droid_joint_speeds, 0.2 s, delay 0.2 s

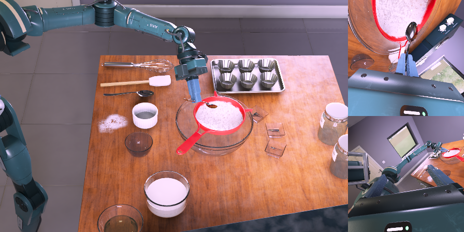R joints 62 24 -12 102 -56 84 -4, 382 -77 491, -26 96 -7, 91 22 -35, 110. L joints 67 71 -62 59 -61 58 62, 583 527 188, 65 -38 -66, 74 9 67, 6. Torso joints 493. Camera 1490 -530 1442, -50 52 -69, 72 70 1

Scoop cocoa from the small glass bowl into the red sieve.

[0.00, 0.00, 0.00, -0.02, 0.00, 0.00, -0.01, 0.00, 0.22, 0.11, -0.14, 0.95, -0.78, 0.42, 0.97, 1.00, 0.000]
